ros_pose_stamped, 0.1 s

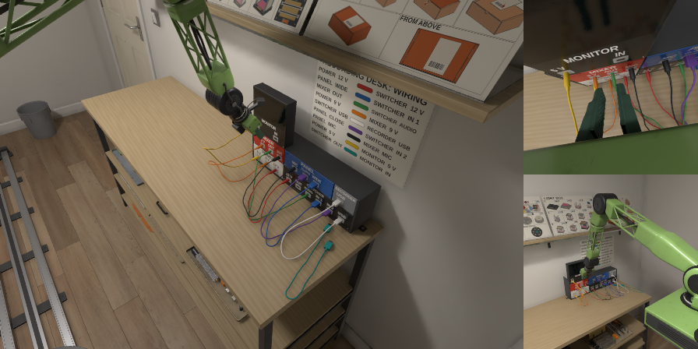R 1022 41 1015, 58 1 -81, 2 -100 0, 20. Base. Camera 400 -742 1676, 48 59 -65, 78 -62 1
pose: {position: {x: 1.0218, y: 0.0414, z: 1.0149}, orientation: {x: -0.952, y: -0.012, z: -0.305, w: 0.002}}
gripper: {position: 0.0201}
base: {forward: 0.0000, left: 0.0000, turn_left: 0.000}

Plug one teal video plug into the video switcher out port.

pose: {position: {x: 1.0070, y: -0.0054, z: 1.0036}, orientation: {x: -0.952, y: -0.022, z: -0.304, w: 0.005}}
base: {forward: 0.0000, left: -0.0001, turn_left: 0.000}
